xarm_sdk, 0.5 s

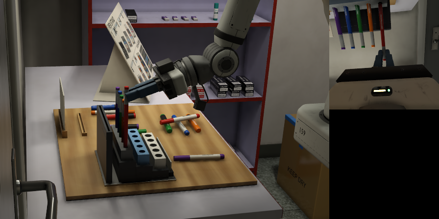R 627 -36 224, 94 -2 -35, 2 100 0, 9. Base. Camera 865 1089 630, -26 -90 -36, -97 26 4
arm.set_servo_cartesian([626.5, -36.4, 224.5, -179.4, 69.7, 179.6])
arm.set_gripper_position(67)
base.move(0.0, 0.0, 0.0)

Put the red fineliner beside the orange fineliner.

arm.set_servo_cartesian([626.6, -36.2, 186.2, -179.5, 69.7, 179.5])
arm.set_gripper_position(0)
base.move(-0.2, 0.0, 0.0)
